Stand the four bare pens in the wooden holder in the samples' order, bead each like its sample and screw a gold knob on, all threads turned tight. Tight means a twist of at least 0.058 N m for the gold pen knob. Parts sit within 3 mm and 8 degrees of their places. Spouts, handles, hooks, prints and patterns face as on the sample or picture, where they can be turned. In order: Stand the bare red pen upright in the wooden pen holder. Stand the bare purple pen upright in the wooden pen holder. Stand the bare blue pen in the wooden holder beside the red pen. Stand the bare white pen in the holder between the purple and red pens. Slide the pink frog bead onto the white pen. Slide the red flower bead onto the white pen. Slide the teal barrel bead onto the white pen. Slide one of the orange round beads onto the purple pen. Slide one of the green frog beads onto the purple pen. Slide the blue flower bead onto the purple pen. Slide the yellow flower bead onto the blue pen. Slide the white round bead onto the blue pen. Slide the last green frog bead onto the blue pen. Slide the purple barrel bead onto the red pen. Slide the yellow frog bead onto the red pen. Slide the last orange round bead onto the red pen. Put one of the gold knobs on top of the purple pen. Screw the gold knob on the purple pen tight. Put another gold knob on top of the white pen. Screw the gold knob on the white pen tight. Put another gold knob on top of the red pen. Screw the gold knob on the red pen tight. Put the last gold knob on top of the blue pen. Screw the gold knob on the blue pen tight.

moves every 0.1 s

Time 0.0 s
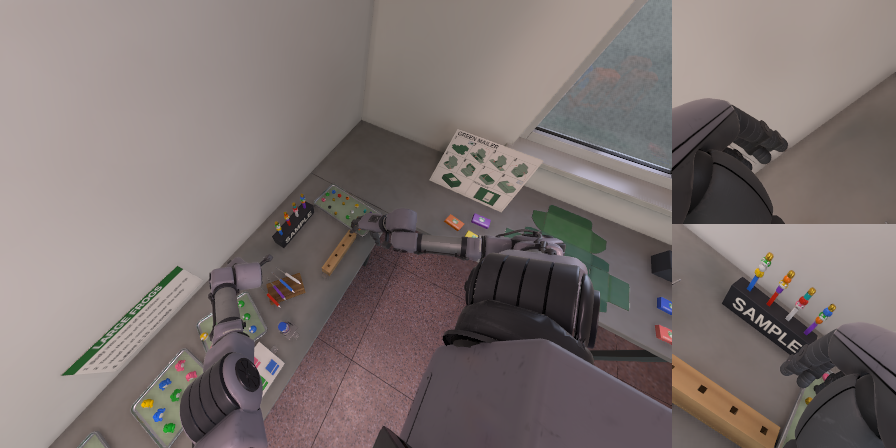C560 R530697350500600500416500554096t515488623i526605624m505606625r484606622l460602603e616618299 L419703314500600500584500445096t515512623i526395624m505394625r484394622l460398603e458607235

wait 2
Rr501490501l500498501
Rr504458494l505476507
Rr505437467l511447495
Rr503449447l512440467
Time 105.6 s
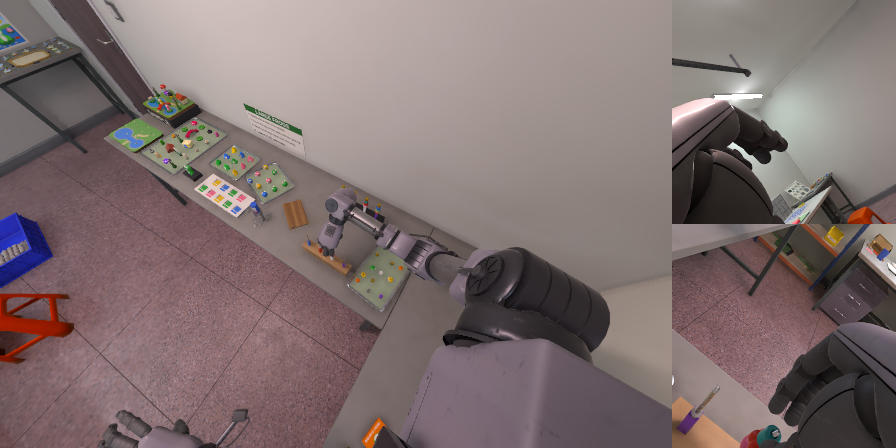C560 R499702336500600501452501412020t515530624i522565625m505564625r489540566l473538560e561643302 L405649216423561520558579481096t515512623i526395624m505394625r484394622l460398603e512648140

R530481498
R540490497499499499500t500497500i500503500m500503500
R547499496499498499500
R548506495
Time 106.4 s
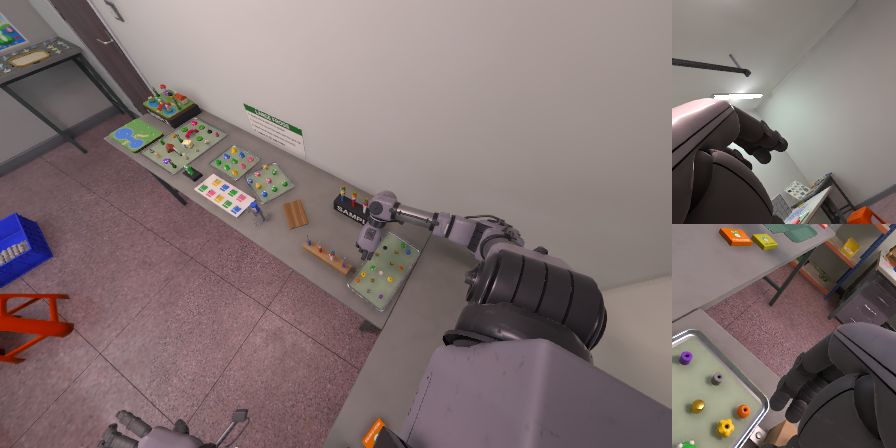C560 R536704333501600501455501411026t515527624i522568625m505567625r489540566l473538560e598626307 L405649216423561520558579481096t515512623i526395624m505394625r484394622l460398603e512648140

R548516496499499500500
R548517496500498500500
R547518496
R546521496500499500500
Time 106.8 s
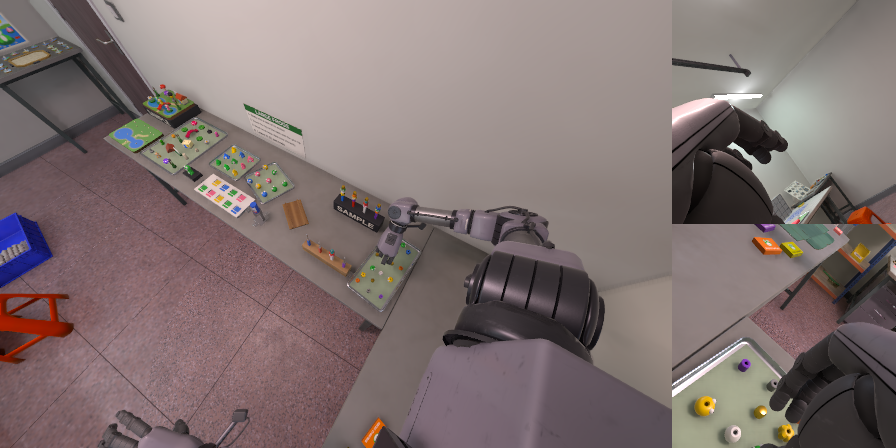C560 R556711331500600500457501410026t515527624i522568625m505567625r489540566l473538560e608617308 L405649216423561520558579481096t515512623i526395624m505394625r484394622l460398603e512648140

R545523496500498500500
R539526496
R533529497
R523527498500499500500
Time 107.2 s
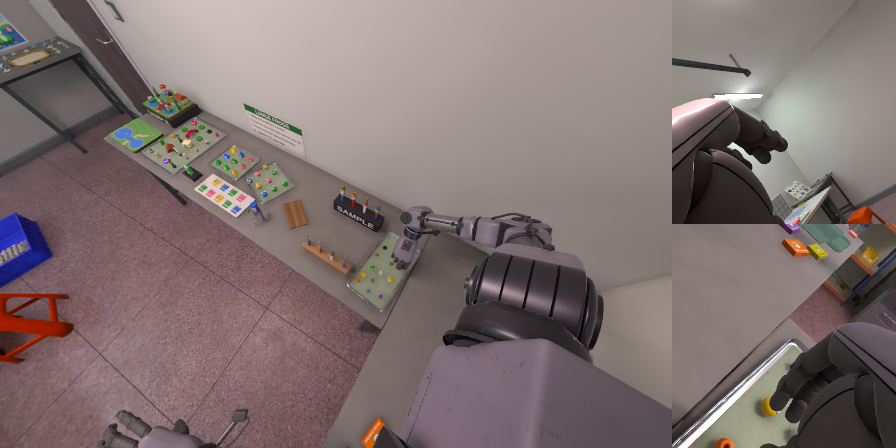C560 R571723329500600500458500409026t515527624i522568625m505567625r489540566l473538560e610618304 L405649216423561520558579481096t515512623i526395624m505394625r484394622l460398603e512648140

R513521498
R505513499500499499500
hold
hold
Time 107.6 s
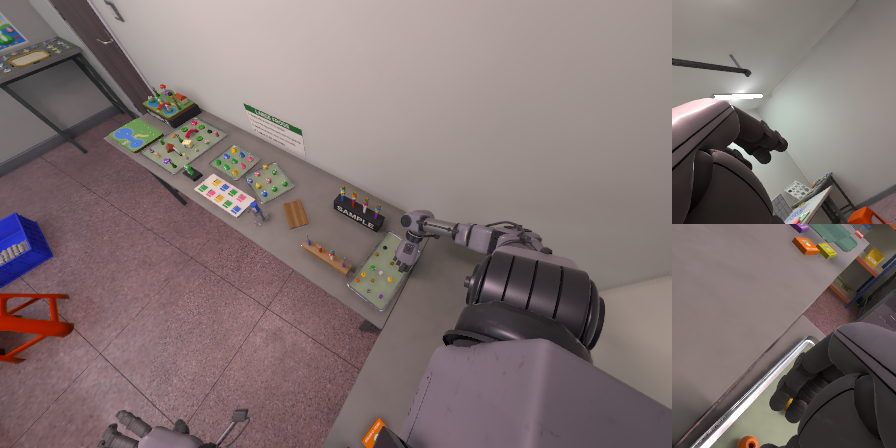C560 R573727329500600500459500409026t515527624i522568625m505567625r489540566l473538560e607624302 L405649216423561520558579481096t515512623i526395624m505394625r484394622l460398603e512648140

hold
R500504501
R501510501
R500517500
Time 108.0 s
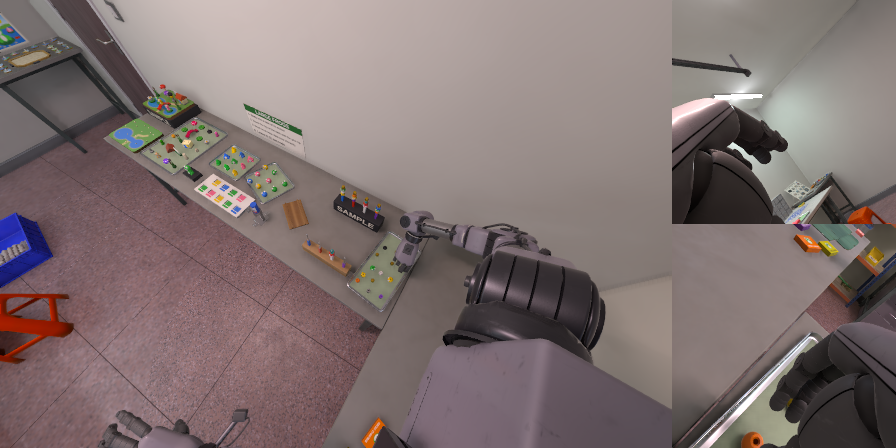C560 R574730329500600500459500409026t515527624i522568625m505567625r489540566l473538560e605625301 L405649216423561520558579481096t515512623i526395624m505394625r484394622l460398603e512648140

R500521500
R500522500
R500520500
R500515500
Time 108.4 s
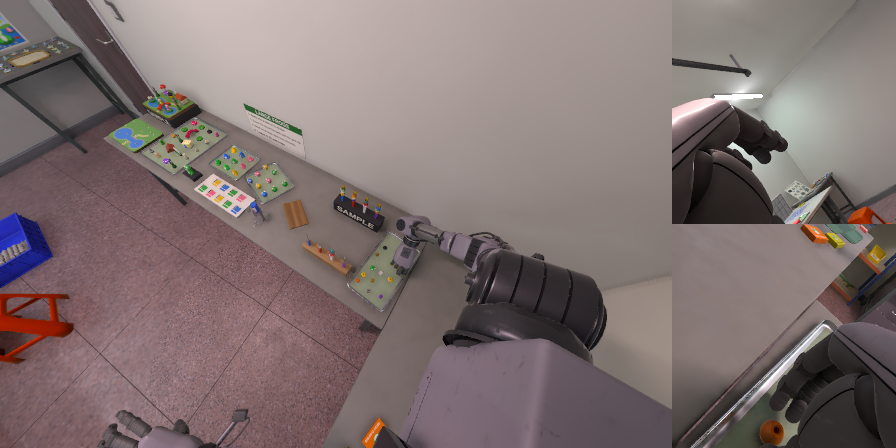C560 R574738329500600500459500409026t515527624i522568625m505567625r489540566l473538560e597633299 L405649216423561520558579481096t515512623i526395624m505394625r484394622l460398603e512648140

R500509500
hold
hold
hold
Rt500501500i500499500m500498500
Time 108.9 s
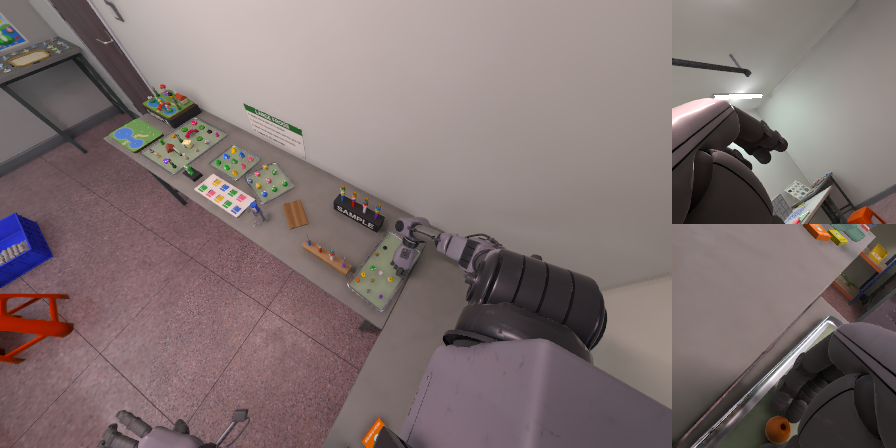C560 R574740329501600500459500409026t515527624i522568625m505567625r489540566l473538560e594634299 L405649216423561520558579481096t515512623i526395624m505394625r484394622l460398603e512648140

Rt500505500i500495500m500495500
Rt500504500m500495500
Rt500504500i500495500m500495500
Rt500503500i500495500m500495500
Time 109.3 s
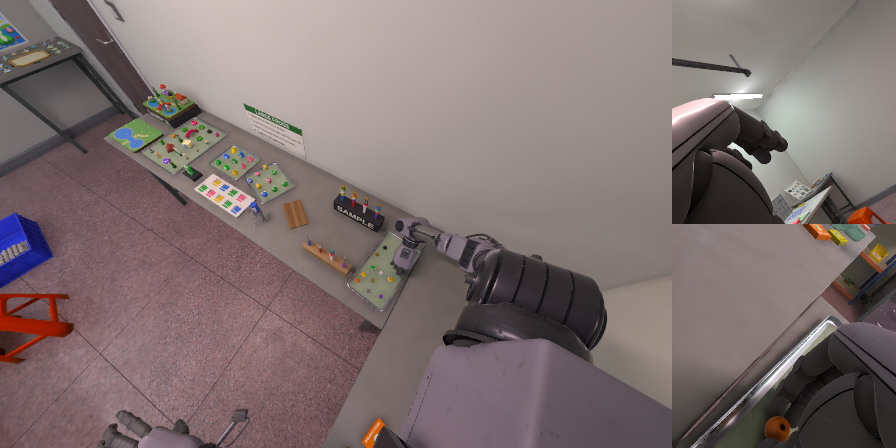C560 R574740329501600500459500409017t515531624i522563625m505562625r489540566l473538560e594634299 L405649216423561520558579481096t515512623i526395624m505394625r484394622l460398603e512648140

Rt500503500i500495500m500495500
Rt500498500i500495500m500500499
Rt500502500i500499500m500498499
Rt500507498i500498499m500497498r500500499l500500499
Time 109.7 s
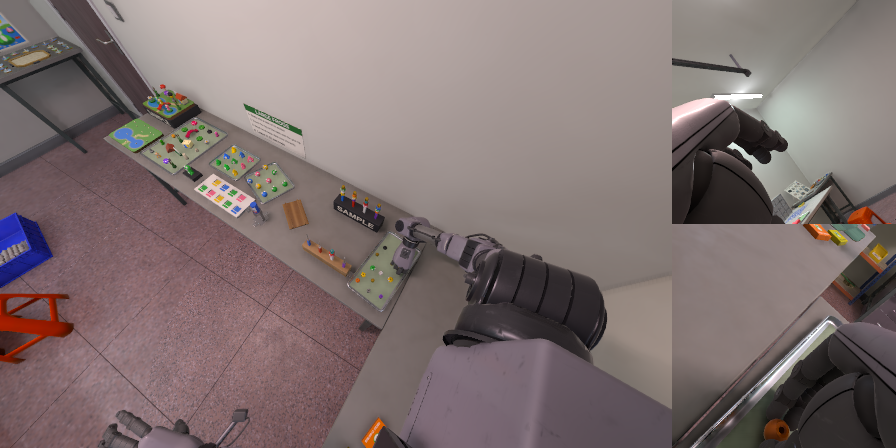C560 R574740329501600500459500409015t515530625i521559626m505560625r489540566l473538560e594634299 L405649216423561520558579481096t515512623i526395624m505394625r484394622l460398603e512648140

Rt501511498i500498499m500495499r500500497l500500497
Rt501508498m500496499
Rt501508498i500497499r500500497
Rm500495498r500500497l500500498
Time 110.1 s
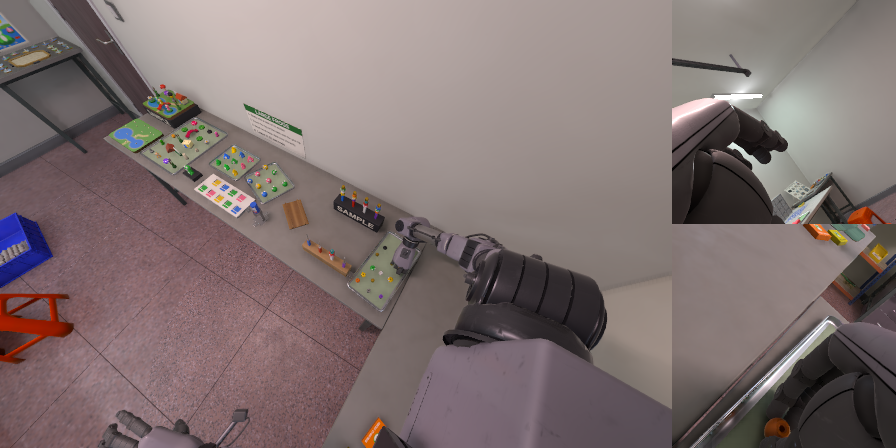C560 R574740329501600500459500409012t515532624i522559625m505560626r489540563l473538557e594634299 L405649216423561520558579481096t515512623i526395624m505394625r484394622l460398603e512648140

Rl500500498
Rr500500497l500500498
Rl500500498
R497497500r500501497l500501498
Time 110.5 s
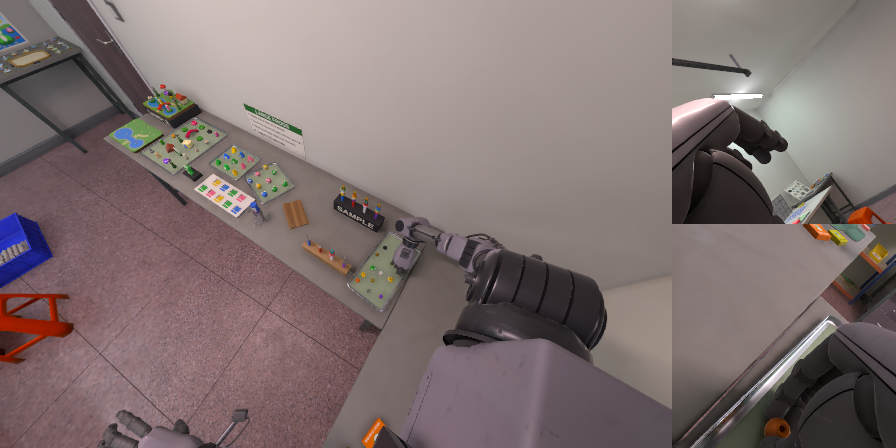C560 R574740329501600500459500409012t515532624i522559625m505559625r489540559l473538554e594634299 L405649216423561520558579481096t515512623i526395624m505394625r484394622l460398603e512648140

R492492500l500501498
R483485500i500496499r500501498l500501498
R474479499500500501500r500501498
R465474499t500508498l500501499
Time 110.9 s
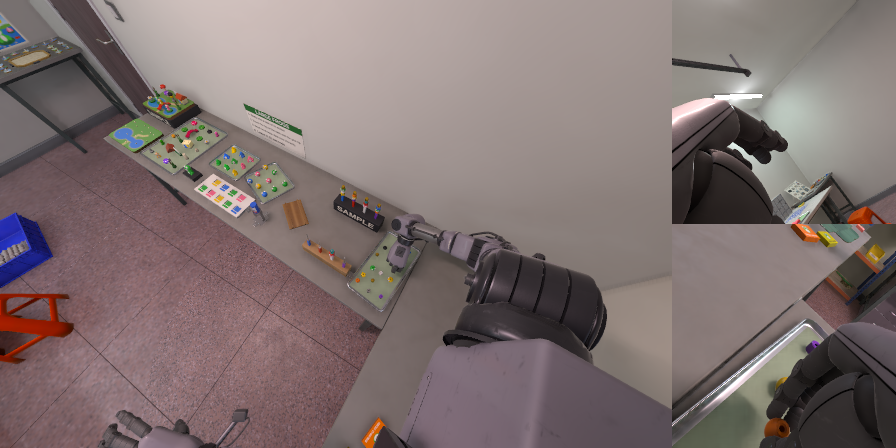C560 R565733329500600500459500409012t515532624i522559625m505559625r488542556l472539552e598632299 L405649216423561520558579481096t515512623i526395624m505394625r484394622l460398603e512648140

R460471499t501510497i500496498m500494497r500501499l500501499
R458470499t501511497i500495498
R458470499
R458469499
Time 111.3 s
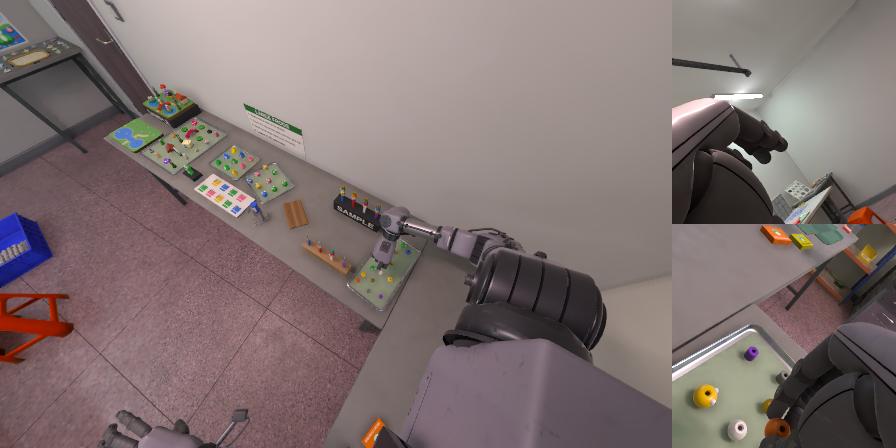C560 R548720329500600501459501409012t515532624i521559625m505559625r488543556l472540551e600630300 L405649216423561520558579481096t515512623i526395624m505394625r484394622l460398603e512648140

R458469500
R457469499
R456470499
R455472499
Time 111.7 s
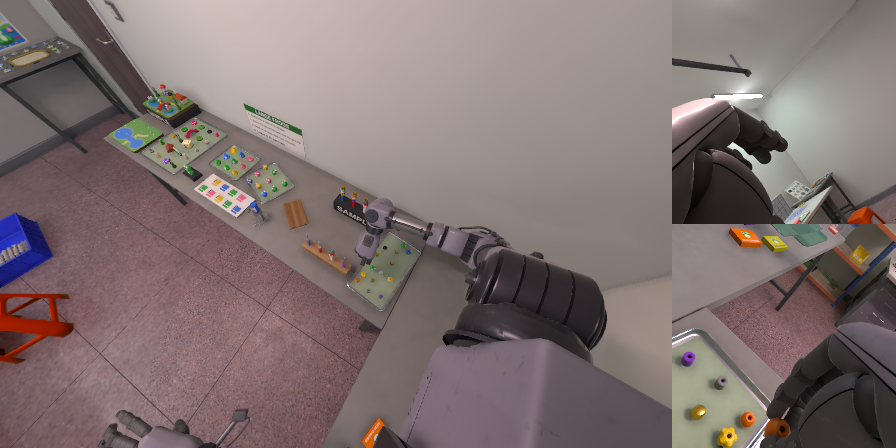C560 R530707329500600501459500409012t515532624i521559625m505559625r488543556l472540551e595632302 L405649216423561520558579481096t515512623i526395624m505394625r484394622l460398603e512648140

R455474499
R456478499
R458483499
R468490499
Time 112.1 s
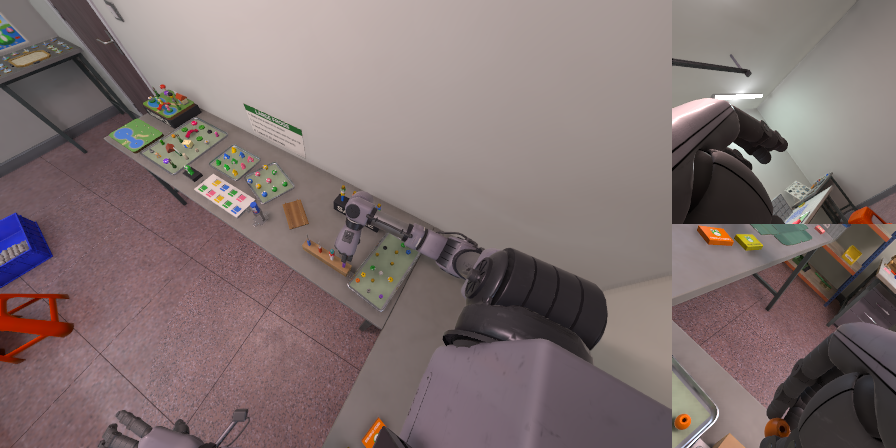C560 R512699328500600500459500409012t515532624i521559625m505559625r488543556l472540551e581639301 L405649216423561520558579481096t515512623i526395624m505394625r484394622l460398603e512648140

R480495499
R491499500
hold
hold
R500500500
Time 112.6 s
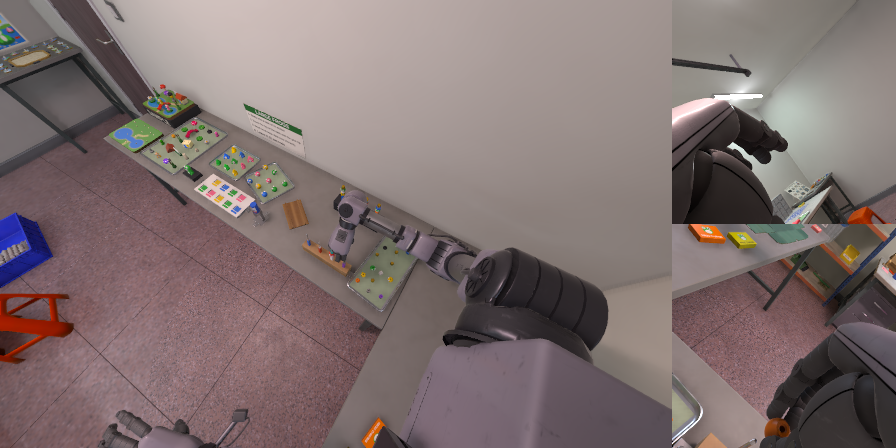C560 R508698328500600500459500409012t515532624i521559625m505559625r488543556l472540551e576641300 L405649216423561520558579481096t515512623i526395624m505394625r484394622l460398603e512648140

R500500500
R501501500
R502503500
R502506500
R502508500500499500500
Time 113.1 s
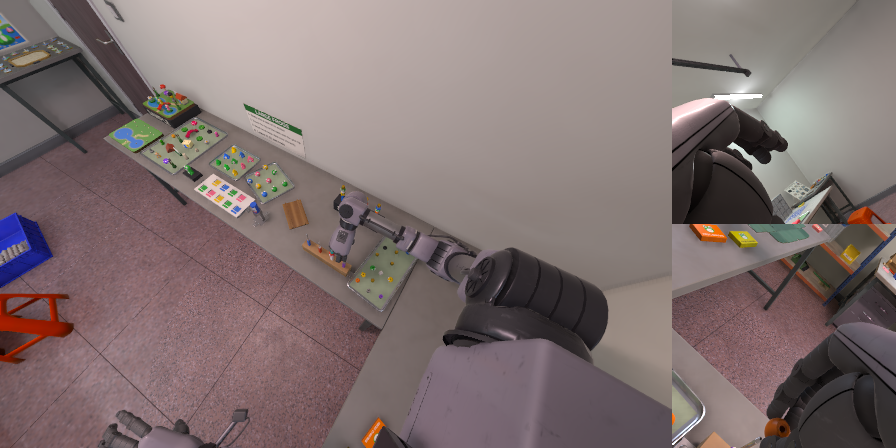C560 R509700328500600500459500409012t515532624i521559625m505559625r488543556l472540551e576642300 L405649216423561520558579481096t515512623i526395624m505394625r484394622l460398603e512648140

R502510500
R502512500
R501515500
R500517500
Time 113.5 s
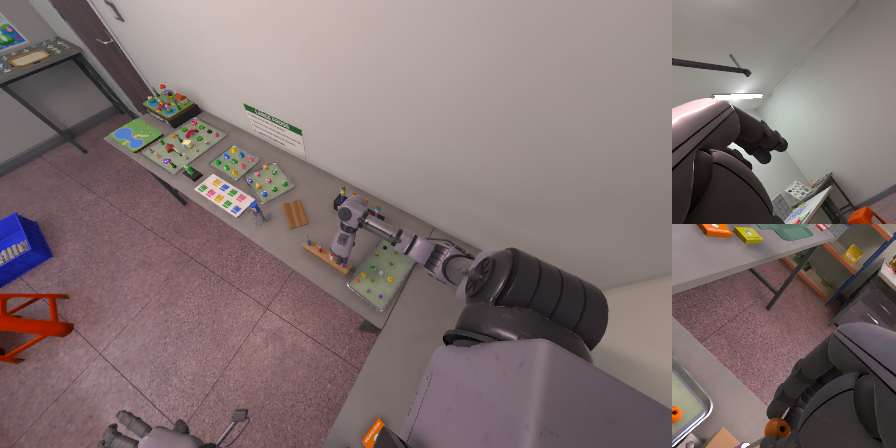C560 R509705328500600500460500408012t515532624i521559625m505559625r488543556l472540551e574643299 L405649216423561520558579481096t515512623i526395624m505394625r484394622l460398603e512648140

R499520500
R500521499
R500520499
R500518500500500500500
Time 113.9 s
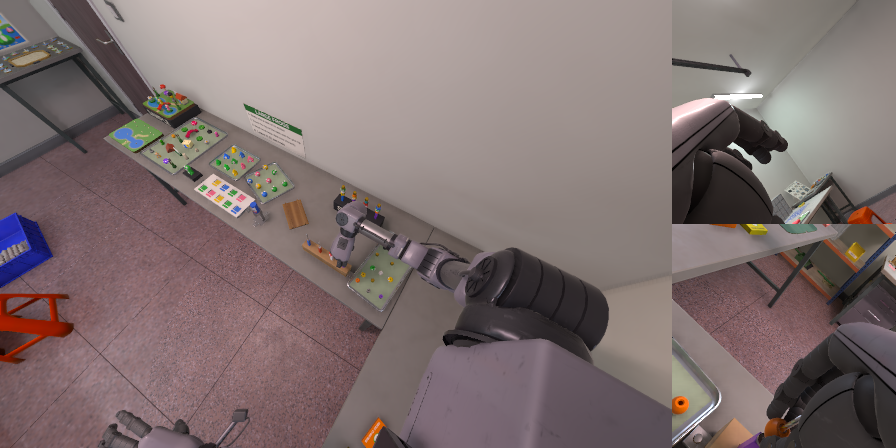C560 R509714328500600500460500408012t515532624i521559625m505559625r488543556l472540551e570645296 L405649216423561520558579481096t515512623i526395624m505394625r484394622l460398603e512648140

R500512500
R500507500
R500503500
Ri500496499
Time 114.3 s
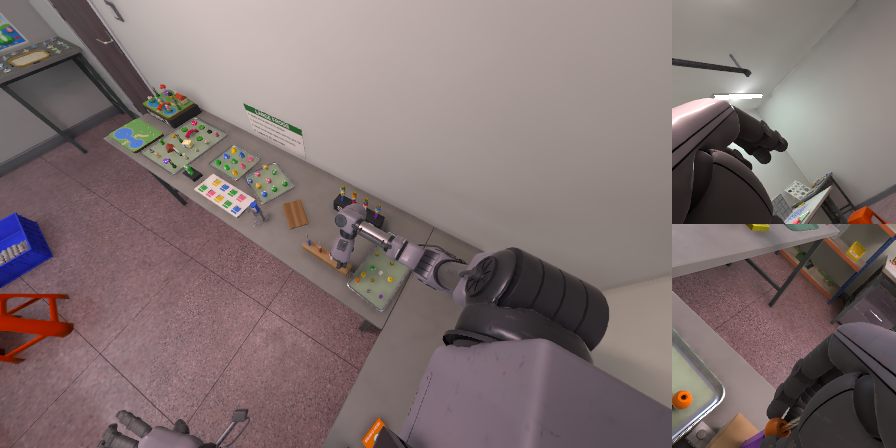C560 R509716328500600500460500408012t515532624i521559625m505559625r488543556l472540551e567646296 L405649216423561520558579481096t515512623i526395624m505394625r484394622l460398603e512648140

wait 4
R500501499
hold
hold
hold
Rt500506499i500498500m500497499
Rt500501500i500499500m500499500
Rt500499500i500501500m500501500
hold
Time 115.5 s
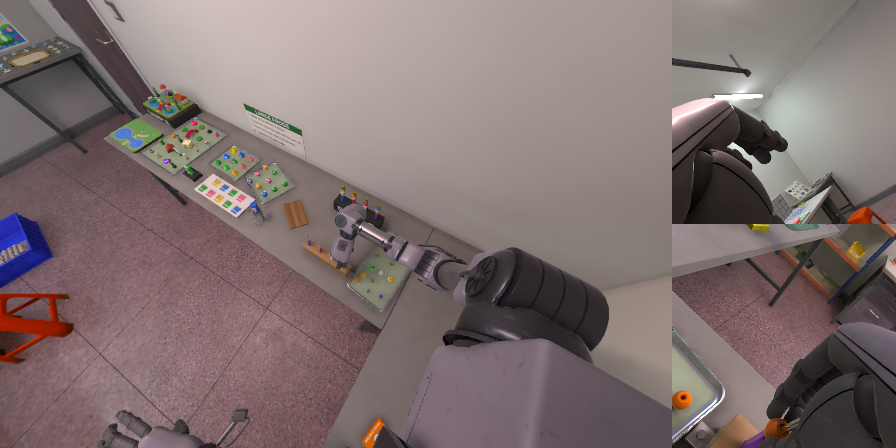C560 R509717328500600500460500408014t515531625i522560625m505560625r488543556l472540551e567646295 L405649216423561520558579481096t515512623i526395624m505394625r484394622l460398603e512648140

Rt500499500i500502500m500501500
Rm500501500
Rt500496500i500504500m500505500
hold
Rt500498500i500504500r500499502l500499502
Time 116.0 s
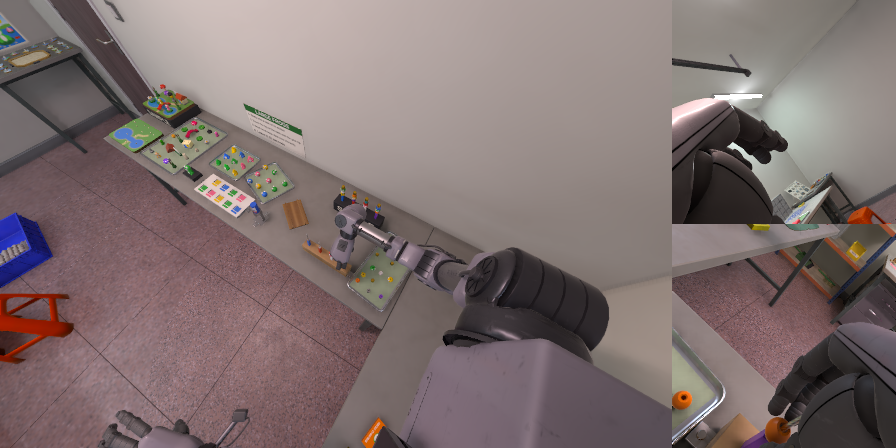C560 R509717328500600500460500408022t515527625i522564625m505565625r488543556l472540551e567646295 L405649216423561520558579481096t515512623i526395624m505394625r484394622l460398603e512648140

Rr500499505l500499504
R500497500r500497506l501498505
R501491500500501500500r500498506l500498505
R502482501500504500500r500499505l500499504
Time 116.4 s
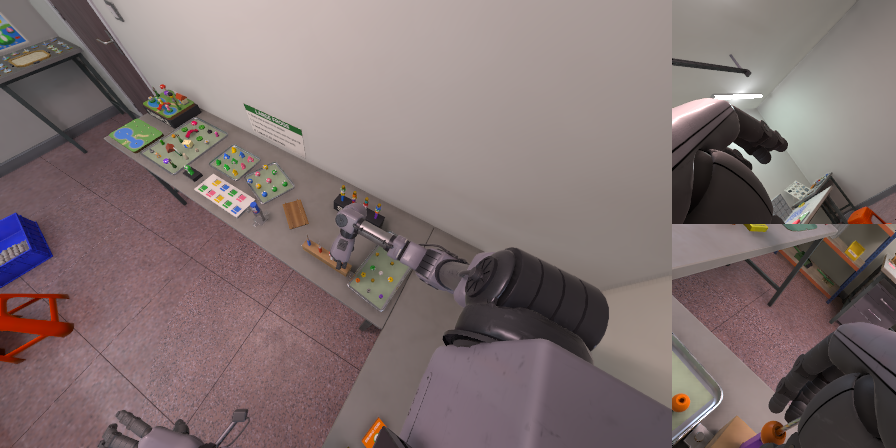C560 R509714328500600500459500409024t515527625i522566626m505566625r489540563l473537557e569645296 L405649216423561520558579481096t515512623i526395624m505394625r484394622l460398603e512648140

R502474501500508500500l500500503
R505471501500513500500r500500502
R510474500500517500500r500500501
R517482500499519500500
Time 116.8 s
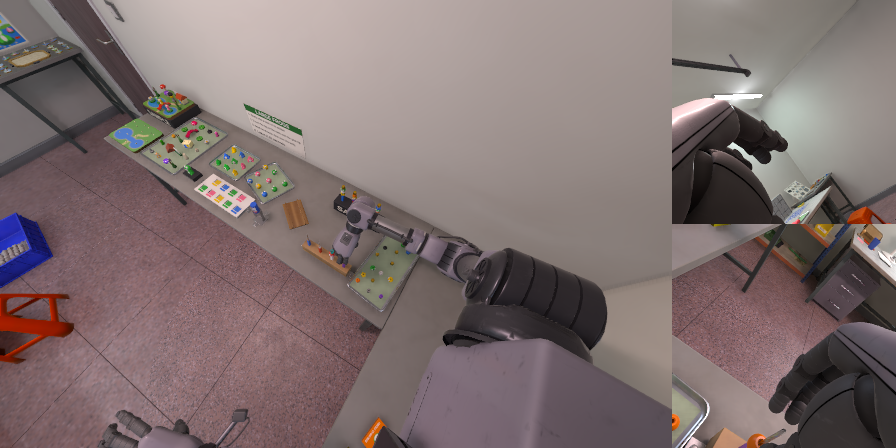C560 R512703328500600501442501419024t515527625i522566626m505566625r489540566l473538559e582640299 L405649216423561520558579481096t515512623i526395624m505394625r484394622l460398603e512648140

R522492500499519501500
R526502501500520501500
R527511501500520500500
R527517501500520500500t500498500i500503500m500503500
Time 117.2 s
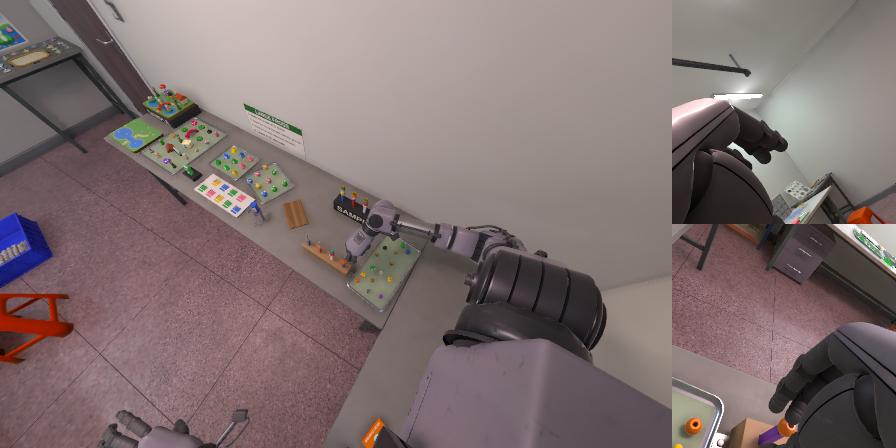C560 R523705328500600500421500439024t515527625i522566626m505566625r489540566l473538559e600629302 L405649216423561520558579481096t515512623i526395624m505394625r484394622l460398603e512648140

R525520501500519501500t500497500m500504500
R524522501500520501500i500503500m500503500
R523523501500520500500
R522524501500520500500
